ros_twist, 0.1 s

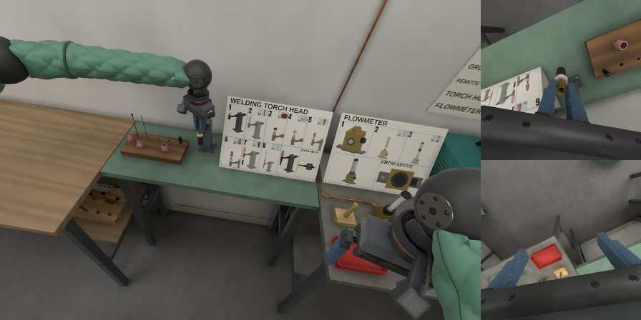R 498 -611 1212, 0 0 -100, 0 100 0, 110. L 858 -82 1054, 0 0 -100, 34 94 0, 16. Base. Camera 289 -422 1604, 65 19 -73, 38 -92 10

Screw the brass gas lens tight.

right_twist: {linear: {x: 0.000, y: 0.000, z: 0.000}, angular: {x: 0.00, y: 0.00, z: 0.00}}
right_gripper: {position: 0.110}
left_twist: {linear: {x: 0.000, y: 0.000, z: 0.000}, angular: {x: -0.01, y: 0.00, z: -1.39}}
left_gripper: {position: 0.026}
cmd_vel: {linear: {x: 0.000, y: 0.000}, angular: {z: 0.00}}
